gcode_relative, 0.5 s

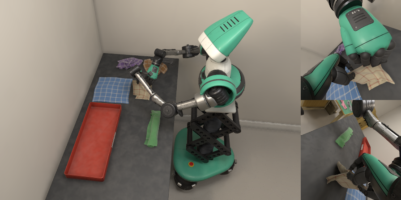R 450 -53 967, 36 1 -93, -1 100 1, 0, tips 15 39 123, 16 55 124, 7 45 63, -10 43 56, -22 42 51. L 534 -57 969, 8 0 -100, -1 100 0, 0, tips 16 -40 123, 17 -55 124, 6 -45 63, -10 -43 56, -22 -42 51. Base. Camera 272 1253 2229, 9 -67 -74, -99 -13 0

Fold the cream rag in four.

T1 G91 G1 X10.8 Y44.7 Z23.1 A0.1 B-0.7 C0.0 S0.0
T2 G91 G1 X10.4 Y45.4 Z22.7 A0.0 B-0.7 C0.0 S0.0
